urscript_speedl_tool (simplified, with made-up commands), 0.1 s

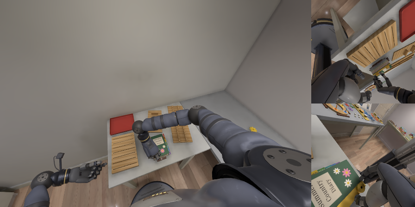R -11 696 217, 0 100 0, 65 0 -76, 36, tips 15 22 124, 24 72 125, 7 73 125, -10 41 66, -21 39 60. L -283 620 137, 93 -17 31, -16 -98 -6, 19, tips 15 -23 124, 15 -71 125, 7 -43 74, -10 -40 66, -21 -39 59. Base. Camera 772, 0 74 68, 100 0 0

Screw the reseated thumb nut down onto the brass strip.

right: speedl(in_tool([0.000, 0.000, 0.000, 0.00, 0.00, 0.00]), a=5)
right: rq_move(160)
right: set_thumb([0.000, 0.000, 0.000])
right: set_index([0.000, 0.000, 0.000])
right: set_middle([0.000, 0.000, 0.000])
right: set_ring([0.000, 0.000, 0.000])
right: set_little([0.000, 0.000, 0.000])
left: speedl(in_tool([0.000, 0.000, 0.000, 0.00, 0.00, 0.00]), a=5)
left: rq_move(205)
left: set_thumb([0.000, 0.000, 0.000])
left: set_index([0.000, 0.000, 0.000])
left: set_middle([0.000, 0.000, 0.000])
left: set_ring([0.000, 0.000, 0.000])
left: set_little([0.000, 0.000, 0.000])
set_base([0.000, 0.000, 0.00])
